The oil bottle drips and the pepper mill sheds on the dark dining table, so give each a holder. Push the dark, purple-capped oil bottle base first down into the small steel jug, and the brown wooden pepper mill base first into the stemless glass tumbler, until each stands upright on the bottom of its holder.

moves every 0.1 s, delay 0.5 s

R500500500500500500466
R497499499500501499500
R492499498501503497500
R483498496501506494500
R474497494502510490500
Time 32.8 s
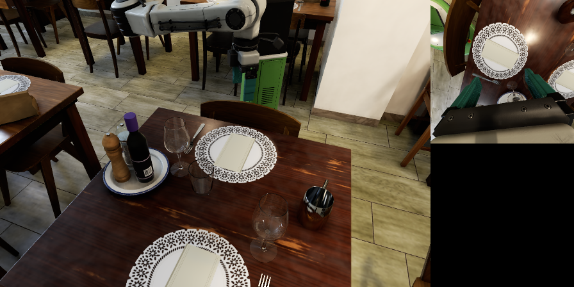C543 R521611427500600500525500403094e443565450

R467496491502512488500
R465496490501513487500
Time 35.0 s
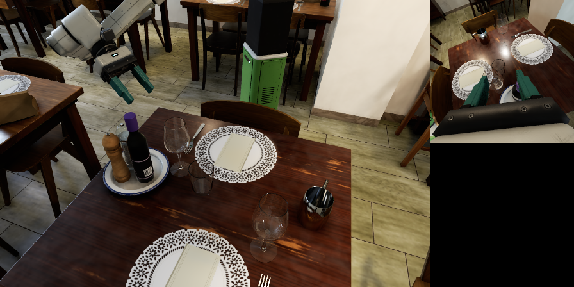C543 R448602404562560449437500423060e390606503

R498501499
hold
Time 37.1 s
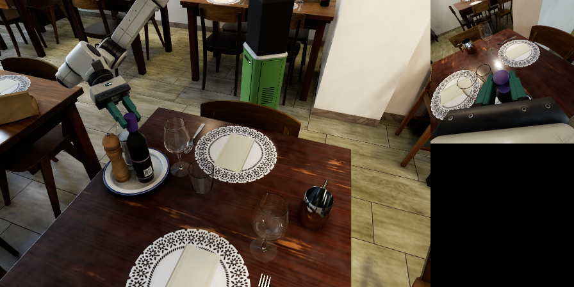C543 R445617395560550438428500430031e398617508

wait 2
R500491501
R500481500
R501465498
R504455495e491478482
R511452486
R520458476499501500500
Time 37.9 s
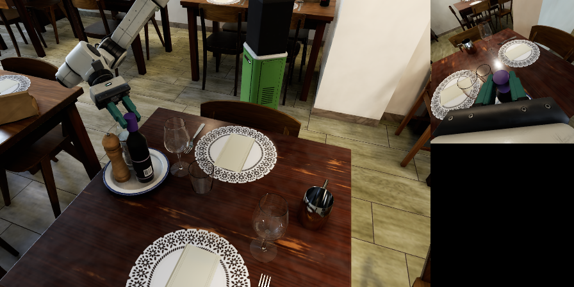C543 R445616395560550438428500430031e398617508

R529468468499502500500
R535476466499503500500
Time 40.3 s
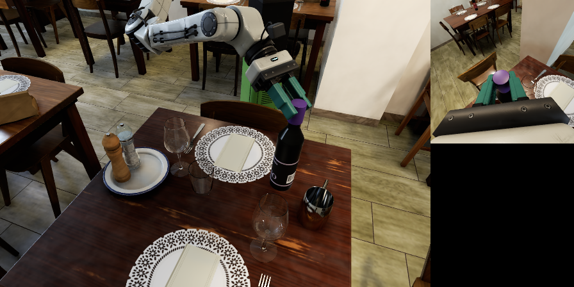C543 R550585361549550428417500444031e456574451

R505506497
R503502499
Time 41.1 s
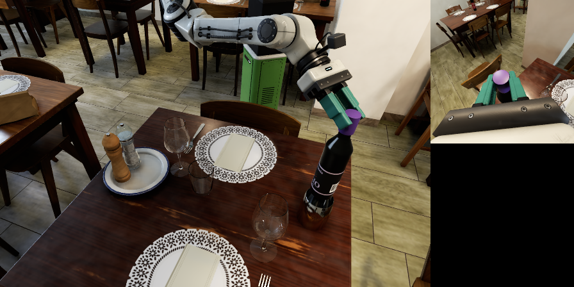C543 R571589357546550427416500446031e479568452

R499519499
R500521500
R500528501
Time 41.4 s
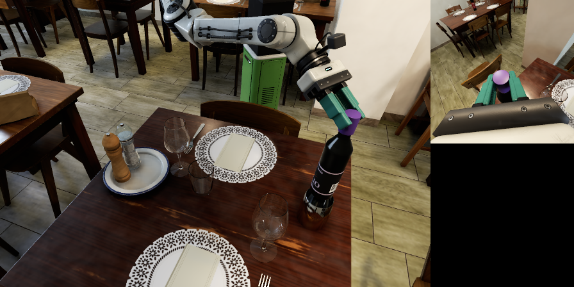C543 R571589357546550427416500446031e479568452

R500532501
R500535501
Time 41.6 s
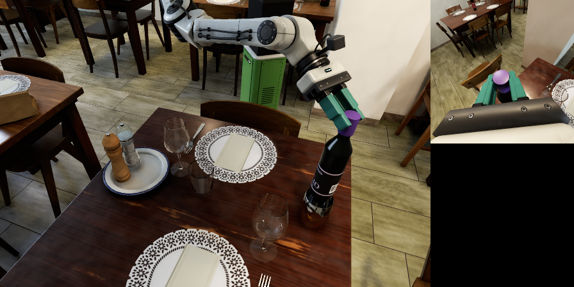C543 R571591357546550427415500447031e479569452

R500534501
R500529501
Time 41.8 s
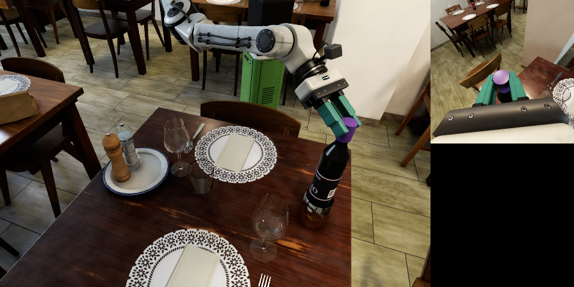C543 R571595357546550427416500446031e479570452

R500521501
R499514501
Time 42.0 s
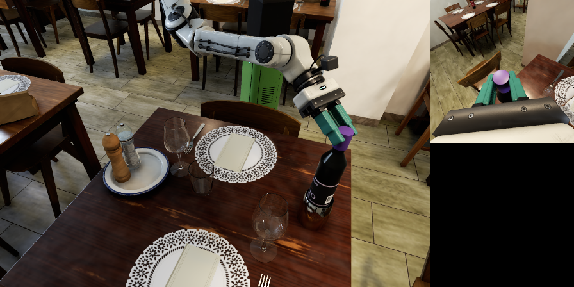C543 R571601357546550427415500447031e479573453

R499509500
R500503500
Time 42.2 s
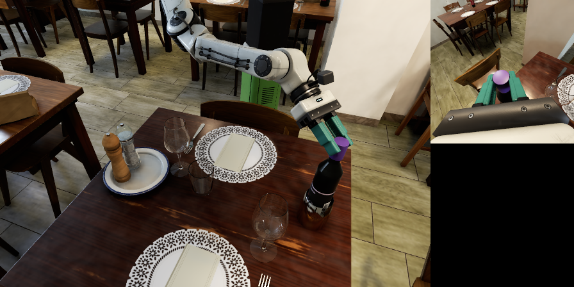C543 R571611357546550427416500447031e481578454

hold
hold
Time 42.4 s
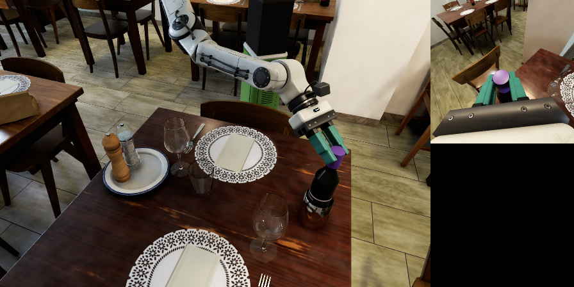C543 R571615357546550427415500447031e481579455

R500501501500500500514
hold
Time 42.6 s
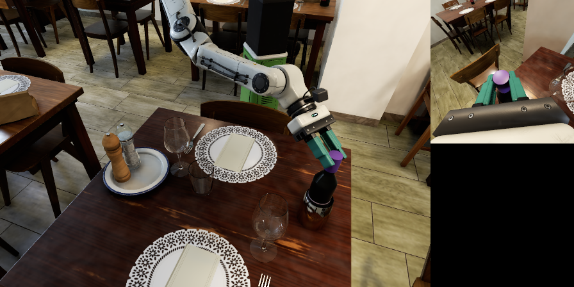C543 R571618357546550427415500447031e482580455

R500501500
hold
hold
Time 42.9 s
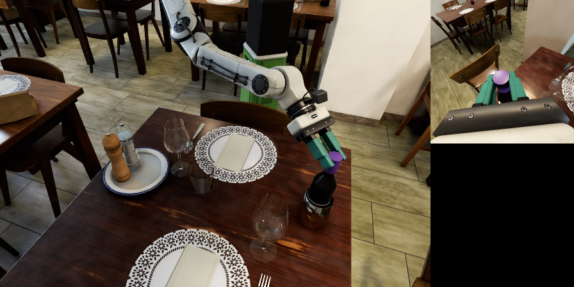C543 R571618357546550427415499447031e482581456

hold
hold
hold
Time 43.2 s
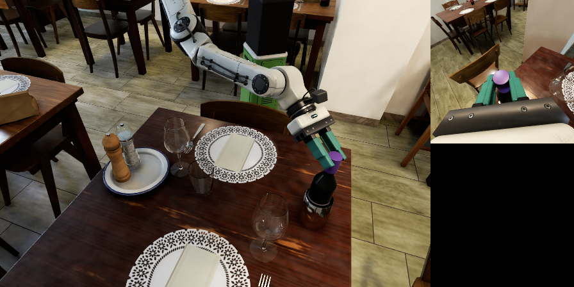C543 R571618357546550427415499447038e482581456

R500492500500500500529
R498483501501501500500
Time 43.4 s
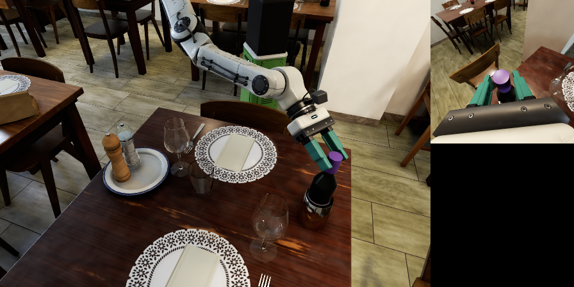C543 R571618357546550427415500447045e482581456

R487475506502503501500e480499495
R473475511504505502500
R459482516506507503500
R451492519508508504500
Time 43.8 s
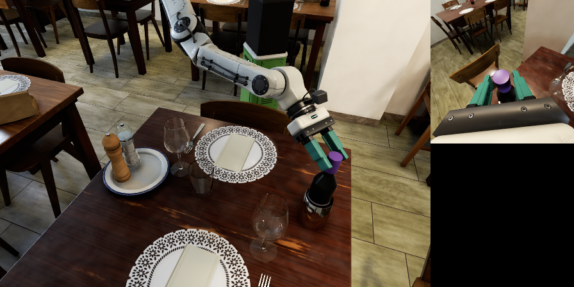C543 R571618357546550427415500447045e482580455

R446500520509509504500
R445504519509509504500
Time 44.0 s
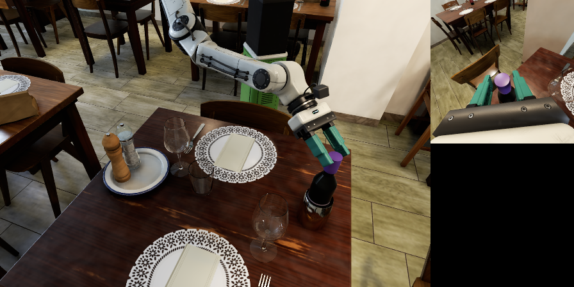C543 R569612358545551427415500448054e479580454

R444506518509509504500
R444506516510509504500
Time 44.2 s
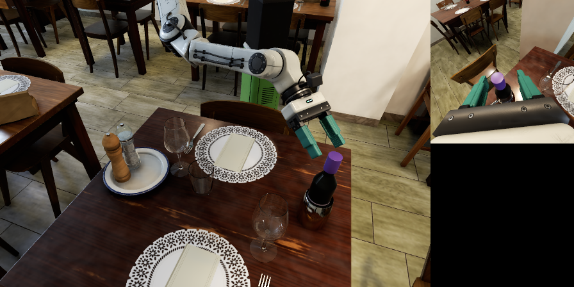C543 R563609360542554426413500451067e474580454

R444506516510509504500
R444506516510509503500
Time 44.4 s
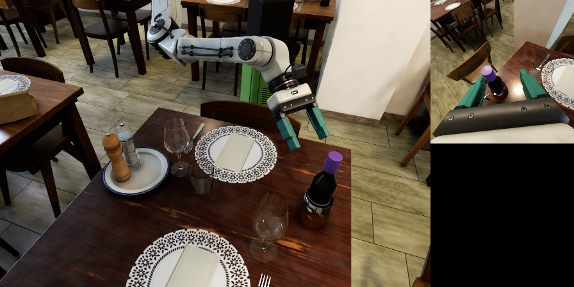C543 R550608365534560428409500458074e460582453

R443506515510509503500
R443506514510509503500
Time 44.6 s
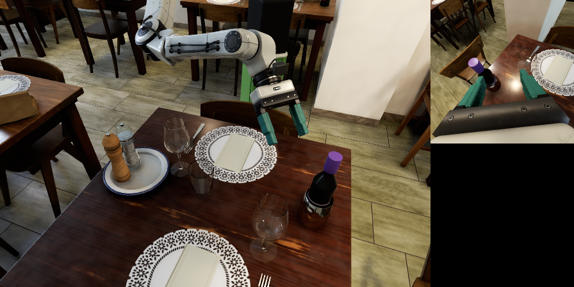C543 R541608368529564429407500462074e456583453

R444506513510509502500
R444506513510510502500
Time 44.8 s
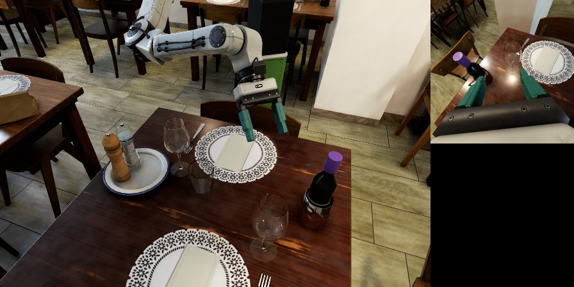C543 R529609372523569432405500468074e448584454

R444506512510510502500
R444505512510509501500e473504513
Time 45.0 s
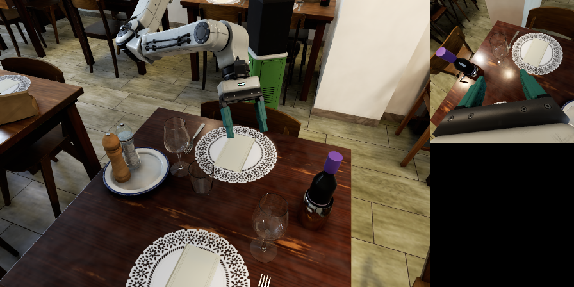C543 R515611376516575436403500476074e437585456

R443505512510509501500
R444505512510509501500
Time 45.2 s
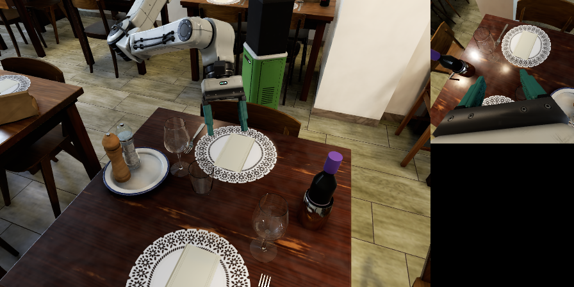C543 R503612379511580440402500482074e430586459

R445505512510509500500
R445505512510509500500
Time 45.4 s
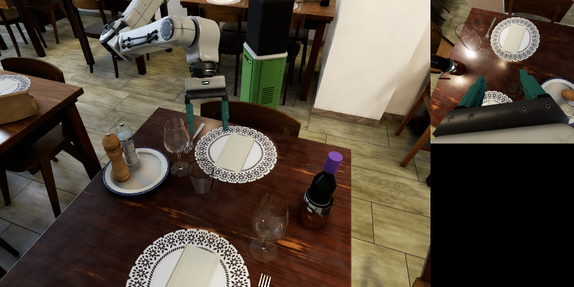C543 R491613381506584445401500490074e424586461

R445504513510509500500
R446504513510509499500e480501515
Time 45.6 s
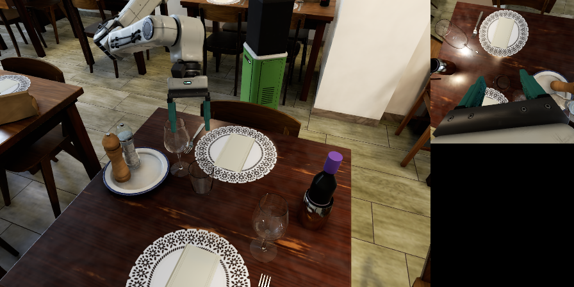C543 R479614384502587451400500496074e418587464

R446505513509509499500
R447506513509509499500
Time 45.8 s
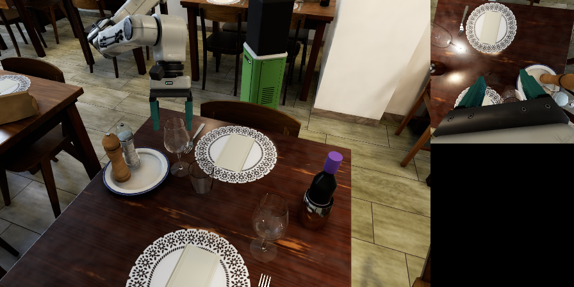C543 R468615386499590457400500503074e412587467

R449508513509509499500
R454511512508508498500
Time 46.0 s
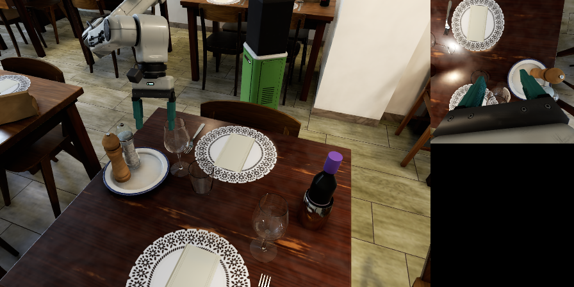C543 R456616389497593464400500509074e407587471

R468512509505505499500
R483511505503503500500
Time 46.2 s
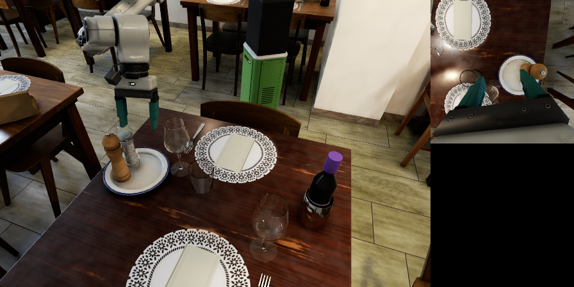C543 R448617391496595469401500514074e405587472

R494507502
R498503501501501500500
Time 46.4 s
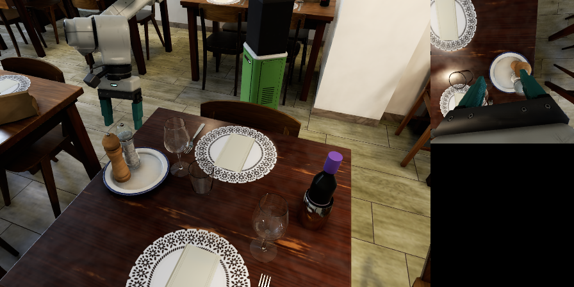C543 R436618394495597476402500520074e401587476

R499501500
hold
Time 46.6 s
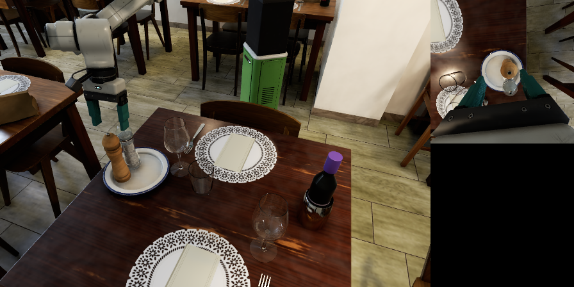C543 R426622397495598482403500526074e397587480

hold
hold
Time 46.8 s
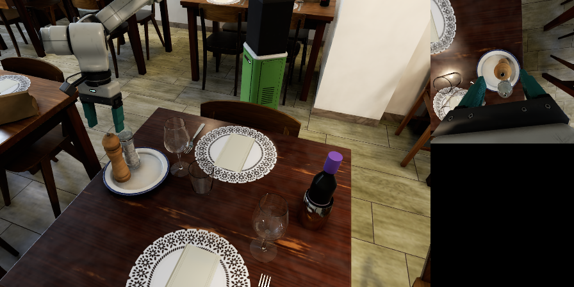C543 R424623397495598483404500527074e396588480

hold
hold
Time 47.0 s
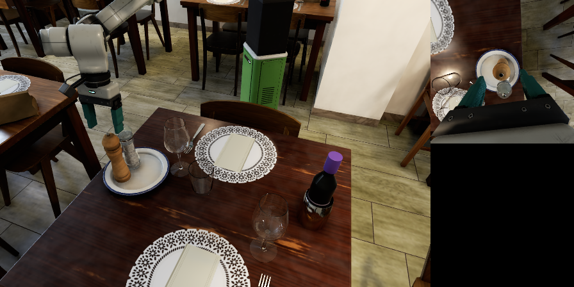C543 R424624397495599484404500528074e396588481

hold
R501500500
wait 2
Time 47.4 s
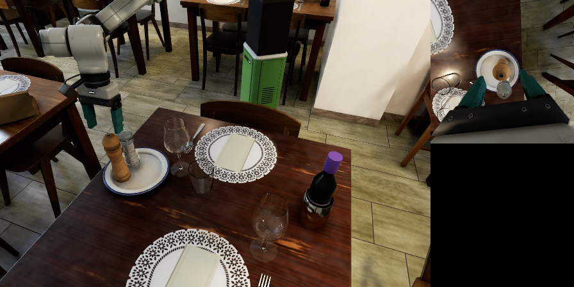C543 R424624397495599484404500528074e396588481

hold
R501505499
R501513498
R500525497e505514503
R499534497500500500490e506518505
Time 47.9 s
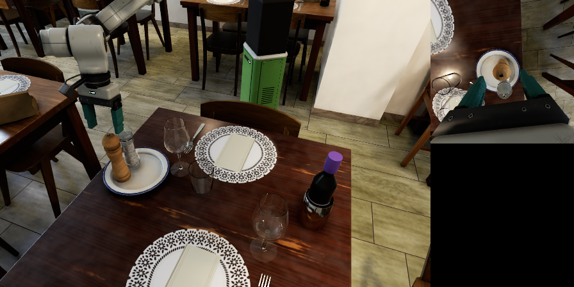C543 R424624397495598484404500528074e396588480

R500536498e506517505
R499531498500500500482e506514504
R499522498
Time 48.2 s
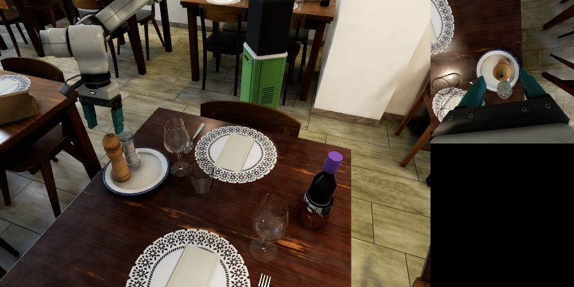C543 R424625397495598484404500528074e397589481

R500515499
R500507500
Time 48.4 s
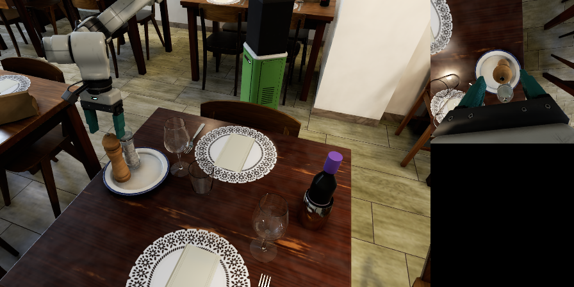C543 R424629396495599484404500528074e398591481

hold
hold
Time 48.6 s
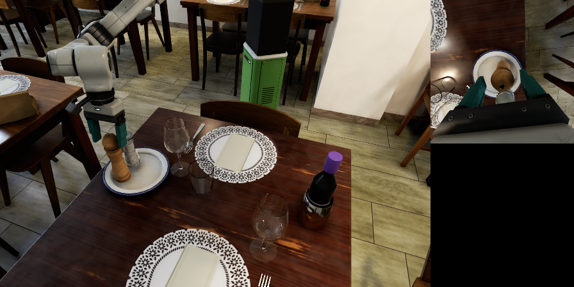C543 R424639396495599484404500528071e400596482

R500499500500500500460
R500499500500500500460
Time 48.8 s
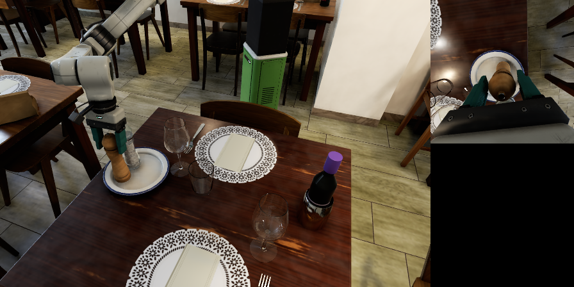C543 R424643395495599484404500528056e400597482

R500499500500500500460
hold
